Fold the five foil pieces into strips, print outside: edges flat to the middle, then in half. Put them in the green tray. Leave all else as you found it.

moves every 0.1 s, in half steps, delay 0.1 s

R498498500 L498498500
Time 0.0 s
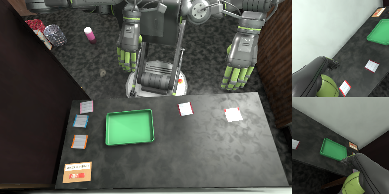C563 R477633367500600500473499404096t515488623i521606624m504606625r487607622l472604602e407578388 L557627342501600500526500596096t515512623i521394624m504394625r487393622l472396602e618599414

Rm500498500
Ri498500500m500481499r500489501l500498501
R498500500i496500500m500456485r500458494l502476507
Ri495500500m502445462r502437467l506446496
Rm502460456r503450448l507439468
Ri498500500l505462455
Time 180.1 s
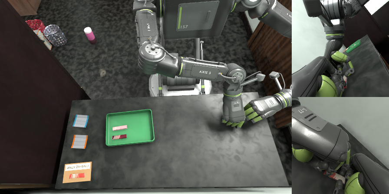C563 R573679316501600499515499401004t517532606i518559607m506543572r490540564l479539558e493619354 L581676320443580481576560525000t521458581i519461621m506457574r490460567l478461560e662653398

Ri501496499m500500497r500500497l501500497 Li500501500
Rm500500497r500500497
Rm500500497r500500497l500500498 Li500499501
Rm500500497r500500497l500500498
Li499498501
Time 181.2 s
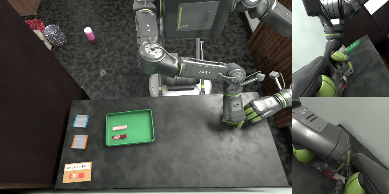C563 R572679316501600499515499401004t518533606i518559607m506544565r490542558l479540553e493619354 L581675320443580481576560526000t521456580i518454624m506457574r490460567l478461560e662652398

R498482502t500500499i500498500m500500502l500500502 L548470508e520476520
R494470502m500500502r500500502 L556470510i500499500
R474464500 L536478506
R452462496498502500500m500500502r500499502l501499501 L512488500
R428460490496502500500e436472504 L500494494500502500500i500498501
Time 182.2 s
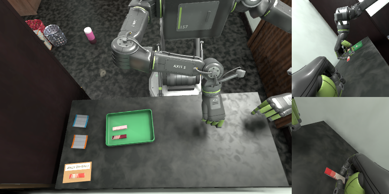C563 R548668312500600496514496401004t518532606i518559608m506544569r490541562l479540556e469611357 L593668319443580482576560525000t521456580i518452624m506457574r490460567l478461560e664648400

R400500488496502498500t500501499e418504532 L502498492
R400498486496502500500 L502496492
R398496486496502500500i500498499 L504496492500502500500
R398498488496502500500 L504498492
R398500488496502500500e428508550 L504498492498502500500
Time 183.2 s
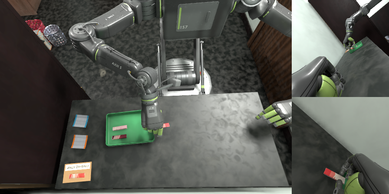C563 R492668305501599489510489401004t518532607i518558608m506544570r490541562l478540556e428615381 L596668314442580484577560521000t521456580i518452624m506457574r490460567l478461560e661649395

R402508486494502500500 L504498492500502500500
R414514488 L504498492500502500500
R452510494498502500500
R484502500
R500498502
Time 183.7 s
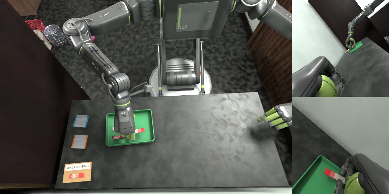C563 R470670301501599486509486401004t518532607i518558608m506544570r490541562l478540556e419619392 L596668311442580486578560520000t521456580i518452624m506457574r490460567l478461560e659649392

hold
hold
hold
R500496504
R502496506
hold
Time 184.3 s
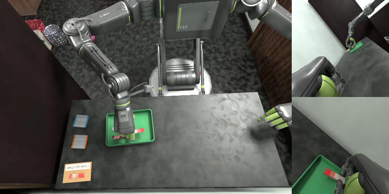C563 R470670301501599486509486401004t518532607i518558608m506544570r490541562l478540556e419619393 L597668311442580485578560520000t521456580i518452624m506457574r490460567l478461560e659649392

R500496502
hold
hold
R498520502 L502496496500502500500
R498538502e502508496 L504496492
R498540502e502504496 L502498494500502500500
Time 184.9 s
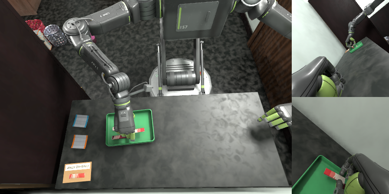C563 R470671302501599485509485401004t518532607i518558608m506544570r490541562l478540556e419619393 L597668311442580486578560520000t521456580i518452624m506457574r490460567l478461560e659649391

R500522502e502506496 L502498496
R500514502
R500508502i500498499
Rt500501500i500499500
Rt500499500i500501500
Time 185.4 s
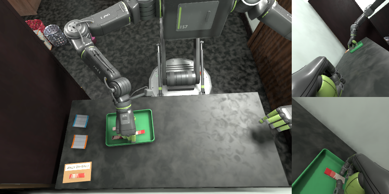C563 R469678302501599485509485401004t518532606i518558608m506544570r490541562l478540556e419621392 L597668310442580486578560519000t521456580i518452624m506457574r490460567l478461560e658649390

Rt500496502i500503500
Rt500494502i500505500
hold
Rt500495502
Rt500495500i499502500
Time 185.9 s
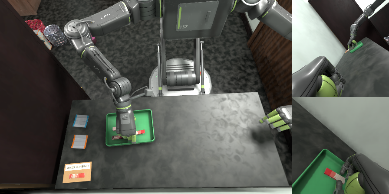C563 R469678302501599485509485401008t518530607i518562608m506544570r490541562l478540556e419621392 L598668310442580486578560519000t521456580i518452624m506457574r490460567l478461560e658649390

Ri499502500
R500492502t500496500
R498480502
R498458500t501500501i500503500
R496446502498500500500t500503500i500501500m500500502r500500502l500500502 L496496502
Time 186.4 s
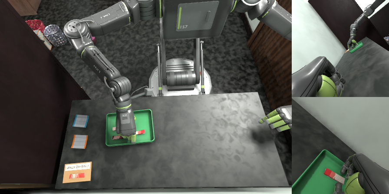C563 R469676302501599486508486401014t517525606i518564608m506544570r490541562l478540556e419620392 L597668310442580486578560519000t521456580i518452624m506457574r490460567l478461560e658649390

R482450500494502500500m500500503 L482498502
R464464498488506500500m500500503r500500502 L464498502
R438480494482510500500t500501500m500500502r500500502l501500501 L446498502
R420488490476514500500t500501500l501500501 L434498502
R410492490474516502500m500500501r500500502 L430498502
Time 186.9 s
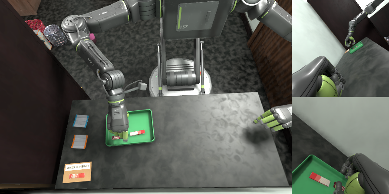C563 R462666301500597477505477403012t518528607i518565608m506544573r490541564l478539558e416619398 L591668310442580486578560519000t521456580i518452624m506457574r490460567l478461560e657650389

R412492492474516502500 L430498502e484502480
R412494490474514502500 L430498502e484498478
R412494490472514502500 L432498500
R412494490472516500500 L432498500
R416494490474514500500 L434498502
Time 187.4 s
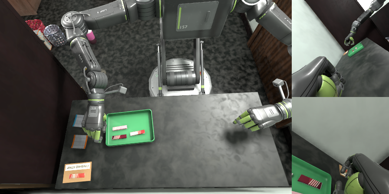C563 R437664297494589455492454411011t518529606i518565608m506544574r490541566l479539559e411624410 L571668310442580486578560519000t521456580i518452624m506457574r490460567l478461560e652651384

R434494492480512502500 L448498502
R454494496486508502500 L462498502
R476494498492504500500 L480498502
hold
R502496502
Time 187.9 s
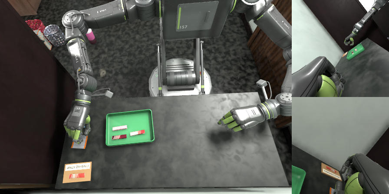C563 R421663294489581442485441421011t518529606i518565608m506544574r490541566l479539559e410626415 L558668310442580486578560519000t521456580i518452625m506457574r490460567l478461560e647652379

hold
hold
hold
L504498502
hold
hold
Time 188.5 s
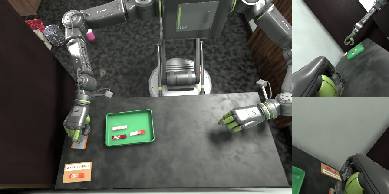C563 R421663294489580442484441421011t518529606i518565608m506544574r490541566l479539559e410627415 L559668310442580486578560519000t521456580i518452625m506457574r490460567l478461560e647652379

hold
B496500498
B483500491
L502496504 B468499482
B458499477
B458499477
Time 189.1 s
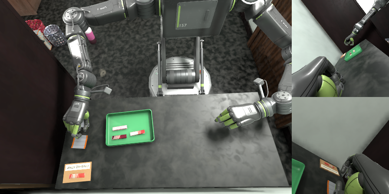C563 R417664303487581443483441421011t518529606i518565608m506544574r490541566l479539559e409626425 L555669315441580488578560517000t521456580i518452625m506457574r490460567l478461560e646652384

B469499484
B486500493
hold
hold
hold
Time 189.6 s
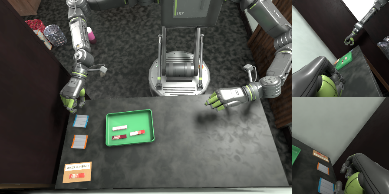C563 R410663324485580442479440423011t518529606i518565608m506544574r490541566l479539559e408627444 L549668329441580490579560513000t521456580i518452625m506457574r490460567l478461560e642653392

hold
hold
hold
hold
hold
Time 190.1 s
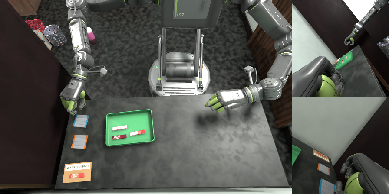C563 R410663324485580443479441422011t518529606i518565608m506544574r490541566l479539559e408626444 L549668328441580490579560513000t521456580i518452625m506457574r490460567l478461560e642652391

hold
hold
Rt512505503i500506503m500499504r500499501
Rt535522500i497536509m498509530r500500517l500498505
Rt545540489i501563499m497551551r496527548l497506528
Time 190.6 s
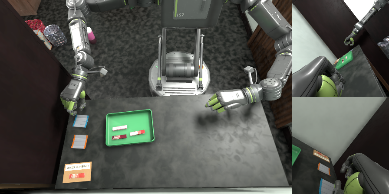C563 R410663323485580443479441422010t525531609i517569610m506543577r490540567l479539559e408627444 L549668328441580491579560513000t521456580i518452625m506457574r490460567l478461560e642652391

Rt535553475i508564486m498596531r493579546l487540544
Rt508554467i510537484m500594498r492597514l477574525
Rt490539474i508515489r496575483l482572499
Rt488520486i503504497r500524488l495539487
Rt493504499i498491509m500501500r501503497l500514490
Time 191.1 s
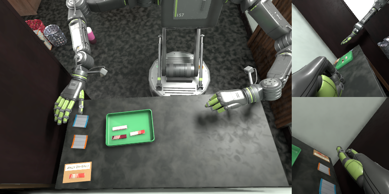C563 R410663323485581443479441422028t561601575i526640600m504647608r482638604l458612594e408626444 L549668328441580491579560513000t521456580i518452625m506457574r490460567l478461560e642652391

Rt497486510i491462525m499458519r501479512l502498502
Rt490471514i491430526m500411504r504431509l507462513
Rt479458509i495425514m502406466r507409475l516427496
Rt469457497i500445500m503443453r506431451l517432467
Rt477471494i502472495r503473455l505462459
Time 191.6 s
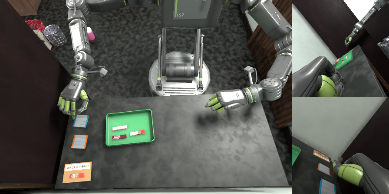C563 R410663323485581443479441422000t541569587i516565628m505550597r488551600l473559598e408626444 L549668328441580491579560513000t521456580i518452625m506457574r490460567l478461560e642652391

Rt487484496i501491498l504491475
Rt494495497m500499494r500500494l503500491
R500500500t498498498i500499500m500500495l501501496
R496518494t498498499
R492536490r500500499
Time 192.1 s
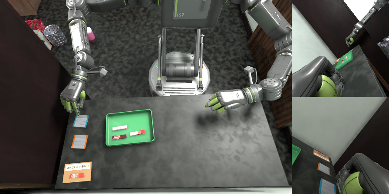C563 R410664323485580443479441422000t522546581i517549625m506544575r490540567l477539560e408627444 L549668328441580491579560513000t521456580i518452625m506457574r490460567l478461560e642652391

R494546490t499498500
R496546494
R498536500500502500500
R502524502
hold
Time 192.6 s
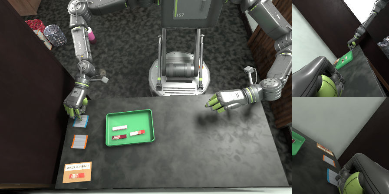C563 R408676321484581443478441423000t521544581i518548625m506544574r490540566l477539560e409630440 L549668328441580491579560513000t521456580i518452625m506457574r490460567l478461560e642652391

R502502502
R502502500500500500500i500499500
Ri500498499
hold
R502502504i500498499
R510504514
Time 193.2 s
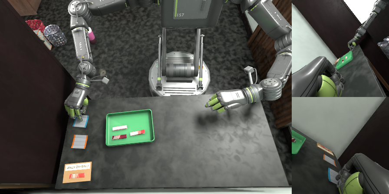C563 R408676321484580442478440423000t521544581i517549625m506544574r490540566l477539560e409631440 L549668328441580491579560513000t521456580i518452625m506457574r490460567l478461560e642652391

R518504526i500496499
R526504538
R532502548500498500500
R534502550i501494498
R536504550502498500500i501495498
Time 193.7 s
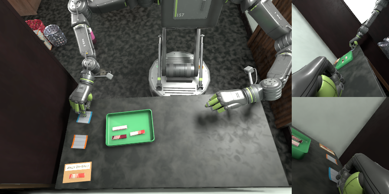C563 R413676328484580442478440423000t521544581i517550625m506544574r490540566l477539560e408630446 L549668328441580491579560513000t521456580i518452625m506457574r490460567l478461560e642652391

R542504546i501495498
R546504542502498500500i500497499
R550504532
R556504522502498500500
R560504512i500498499
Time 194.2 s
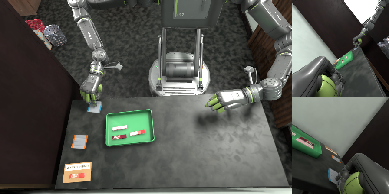C563 R424676338485580442479440423000t521544580i517547624m506544574r490540566l477539560e407628452 L549668328441580491579560513000t521456580i518452625m506457574r490460567l478461560e642652391

R560504506502498500500
R548504504
R536504504
R520504502
hold
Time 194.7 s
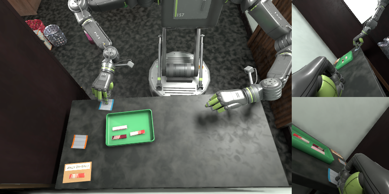C563 R436676340485580442480440423000t521543580i518546624m506544574r490540566l477539560e408630448 L549668328441580491579560513000t521456580i518452625m506457574r490460567l478461560e642652391

hold
R520506502502498500500
R540506502e502502478
R556504502e504506468
R568504502502498500500e508512458
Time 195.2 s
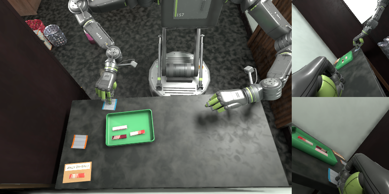C563 R441676340485580442481440422000t521543580i518546624m506544574r490540566l477539560e408631446 L549668328441580490579560513000t521456580i518452625m506457574r490460567l478461560e642652391

R572506504e512516452
R572504504502498500500i500501500
R574504504
R574504504500496500500
R572504504
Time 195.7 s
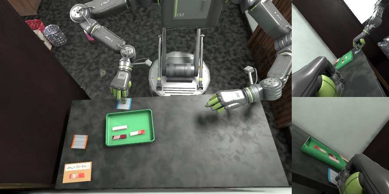C563 R459676340486580442482440422000t521543580i518546624m506544574r490540566l477539560e411635434 L549668328441580490579560513000t521456580i518452625m506457574r490460567l478461560e642652391

R572504504502498500500i499501500
R574504504e530518438
R572504504502498500500i499502500e536516438
R572504504e538518440
R572504504502498500500
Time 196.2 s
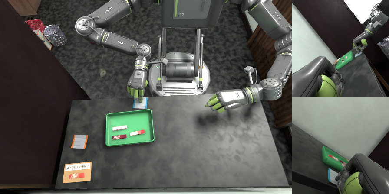C563 R478676340488580441483440422000t521543580i517546624m506544574r490540566l477539560e418640419 L549668328441580490579560513000t521456580i518452625m506457574r490460567l478461560e642652391

R570504504i499502500
R572504504502496502500
R572504500i499503500e554518446
R570502496e556514446
R568502488502498500500i499503501e558514452
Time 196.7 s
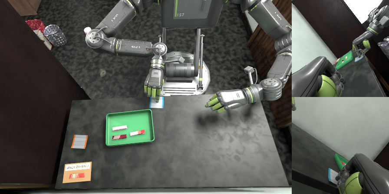C563 R497676340489580441484440422000t521543580i517547624m506544574r490540566l477539560e431645404 L549668328441580491579560513000t521456580i518452625m506457574r490460567l478461560e642652391

R564502480i499504501e558510456
R564502474500498500500
R560502470
R548502474i499503500
R536502482502498502500
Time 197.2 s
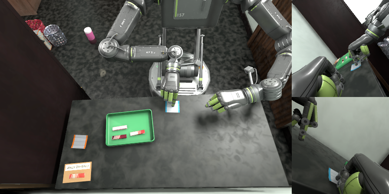C563 R514676334490580441485440422000t521544580i517548625m506544574r490540566l477539560e447649393 L549668328441580491579560513000t521456580i518452625m506457574r490460567l478461560e642652391

R520502492i499504501
R506500500500498500500
R498488502i499504501
R496474502502498500500e496480496
R494454500512496500500i500501500e490464494
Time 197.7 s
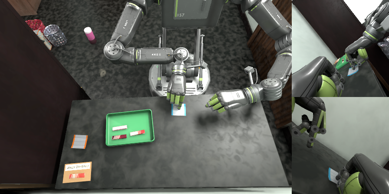C563 R519675331490580441486440421000t521544580i517549625m506544574r490540566l477539560e451649390 L549668328441580491579560513000t521456580i518452625m506457574r490460567l478461560e642652391

R492440500522494500500i500499500e486454494
R492440502528494498500i500499500e484456496
R492448504528494498500e486462498
R494470502518496498500e490478500
R498490502e494490500
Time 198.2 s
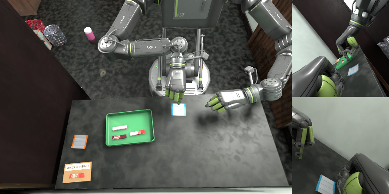C563 R518663332494590457489457411000t521544580i517548624m506544574r490540566l477539560e448638389 L549668328441580491579560513000t521456580i518452625m506457574r490460567l478461560e642652392

Re498500500
hold
hold
hold
Rt500501508i499509503
Rt498493527i497528504
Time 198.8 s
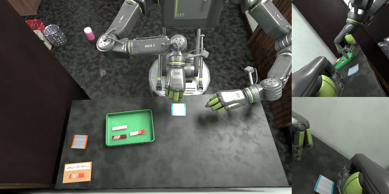C563 R517662332494591460489459409000t521544581i517547624m506544574r490540566l477539560e447637389 L549668328441580491579560513000t521456580i518452625m506457574r490460567l478461560e642652392

Rt496470542i497543503l501500500
Rt495451534i499548497
Rt496453515i500535495l501500500
Rt498473501
Rt499488497
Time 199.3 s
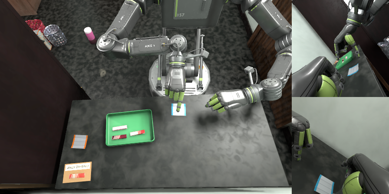C563 R517662332494591460489459409062t515495625i515601625m506544574r490540566l478539560e448638389 L549668328441580491579560513000t521456580i518452625m506457574r490460567l478461560e642652392

hold
Rt500497499
hold
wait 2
R498498502502498500500t500512502i500494502 L496498502
R498500502506498500500t500517500i500488501 L492500502
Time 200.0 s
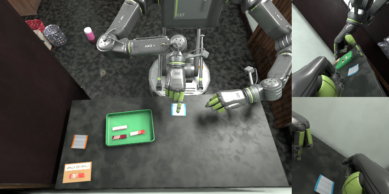C563 R517662332494591460489459409072t515487623i515605624m506544574r490540566l478539560e448638389 L549668328441580491579560513000t521456580i518452625m506457574r490460567l478461560e642652392

R496502500510498500500t500515498i500488501 L486500504
R496506502512496498500t500510493i500489496 L484498504
R494506502512496498500t500511486i500489488 L484498502
R494506502510498500500t501510486i501487483 L484498502
R496504500510498500500t501511490i501490487 L484498504
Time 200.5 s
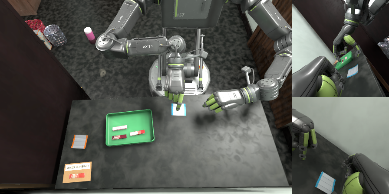C563 R517663332496595468492468406040t515510617i515586621m506544574r490540566l478539560e446637390 L546668328441580491579560513000t521456580i518452625m506457574r490460567l478461560e641653391

R496504502512496498500t500505495 L486496504
R496504502512496498500t500504498i500497498 L486498504
R496506502512496500500t500501499 L484498504
R496506500512498500500t500503499i500497499m500500499r500500499l501500499 L484500502
R496506500512498498500t500499500i500499500m500499500r501500500l501500500 L484500502
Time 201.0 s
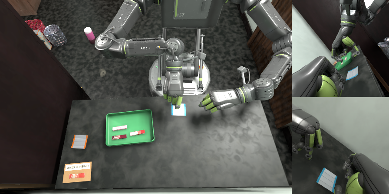C563 R516666332498598478494478403025t516520606i516575607m506544574r490540566l478539560e446637390 L542668329441580491579560513000t521456580i518452625m506457574r490460567l478461560e639653389

R496506502512496498500t500502500i500497500m500500499r500500499l501500499 L486502504
R496506502512496500500t500499500i500499500m500500501r500500501 L486502504
R496504502512498500500t500502499i500497499m500500499r500500499 L488506502
R498504502512498498500t501500500i500501500m500500501r500500501l500500501 L492510502
R498506502512496498500 L494512502
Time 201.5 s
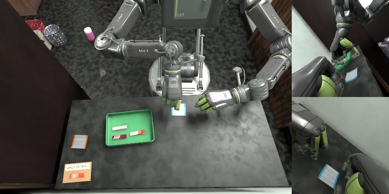C563 R515668333499599490496490401022t516521606i517572607m506543574r490540566l479539559e446637390 L539670329441580491579560513000t521456580i518452625m506457574r490460567l478461560e637654388

R496506500512496500500 L496510502
R496504500508498500500 L498508502
R498502502506498500500 L500506502
hold
L500500502
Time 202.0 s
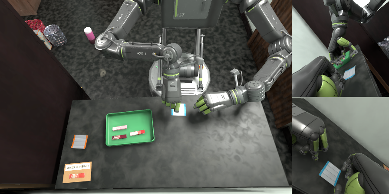C563 R514670333500600499499499400023t517521606i517573607m506544575r490540566l479539560e446637390 L538673329441580491579560513000t521456580i518452625m506457574r490460567l478461560e636656389

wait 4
L498496502
hold
L498498502
hold
hold
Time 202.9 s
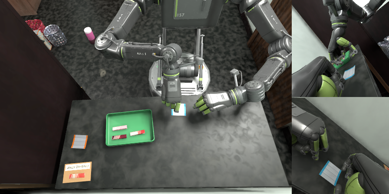C563 R514670333500600500499500400023t517521606i517573607m506544575r490540566l479539560e446637390 L537673329441580491579560513000t521456580i518452625m506457574r490460567l478461560e636656389

hold
R498500502498502500500 L484498500500502500500
R498504502496504500500 L466498496500504500500
R498508502494504498500e496502502 L448498492500506498500e458494472
R500510502492504498500 L442500492500506498500e452492470
R500514502492506500500 L454504494498504500500
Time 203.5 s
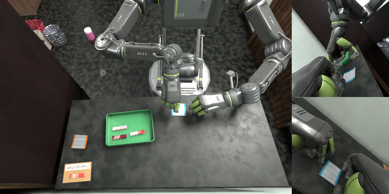C563 R514671333500600497497497400023t517521606i517573607m506544575r490540566l479539560e445637390 L531673328441580492580560511000t521456580i518452625m506457574r490460567l478461560e630656385

R500520502492506500500 L472510498498502500500
R500520504 L488510500500502500500
R500516502 L496508500
R500514500 L502508502
R500514502 L502510502
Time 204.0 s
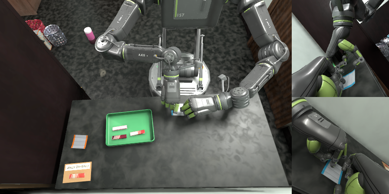C563 R514676333500600492494492401023t517521606i517573607m506544575r490540566l479539560e445640391 L524676327441580494580559509000t521456580i518452625m506457574r490460567l478461560e624656382

R500512502 L502508502
R500510502 L502508502
Li499500500
hold
hold
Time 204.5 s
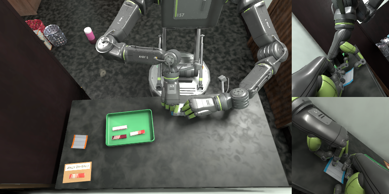C563 R514679333500600492494492401023t517521606i517573607m506544575r490540566l479539560e445642392 L524677327440580494580560509000t521456580i517451625m506457574r490460567l478461560e624658383

R500502500 L500506502i500502499
R500504500 L500508502
R500504502
Li499500500
Rt500499501
Li500501500
R498502500t499495501i499504500 Li500503499
R498498494498500502500t498494501 L500508502i500504499
